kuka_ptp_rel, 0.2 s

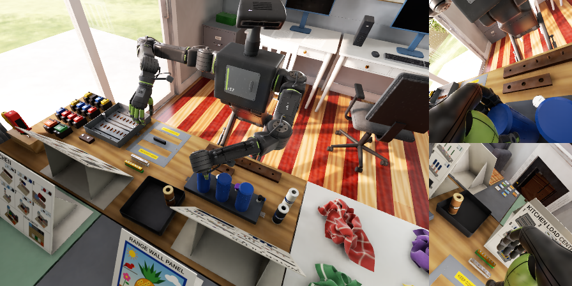R joints 104 81 -92 127 -105 70 -139, 427 -309 267, 0 -1 -100, 99 13 0, 52, tips 15 14 124, 21 81 126, 4 81 125, -12 81 122, -28 83 109. L joints 84 8 -87 50 120 -99 -107, 488 18 160, 0 -1 -100, 88 47 -1, 49, tips 25 -16 124, 19 -81 126, 2 -80 126, -12 -73 122, -28 -88 110. Torso joints 365. Base. Camera 964 266 891, -63 -28 -72, -45 89 5

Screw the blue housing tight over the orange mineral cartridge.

R: PTP_REL {A1 -0.07, A2 0.03, A3 -0.05, A4 -0.16, A5 0.03, A6 -0.13, A7 -0.16}
R: GRIP(52.4)
L: PTP_REL {A1 -0.62, A2 2.24, A3 1.08, A4 2.96, A5 0.23, A6 3.72, A7 6.20}
L: GRIP(34.1)
L: SET_thumb({thumb_x -3.0, thumb_y 0.5, thumb_z -0.2})
L: SET_ring({ring_x 0.5, ring_y 3.1, ring_z -1.0})
